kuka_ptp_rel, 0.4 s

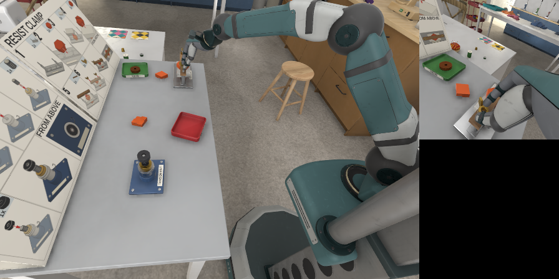R joints -39 41 73 23 36, 612 488 101, -8 40 -92, 98 19 0, 5, tips 15 32 124, 16 59 126, 7 44 63. Torso joints 480. Base. Camera -155 545 539, 63 -18 -75, -14 -98 11

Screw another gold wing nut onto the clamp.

PTP_REL {A1 -0.02, A2 0.55, A3 0.24, A4 -0.78, A5 0.01}
GRIP(0.0)
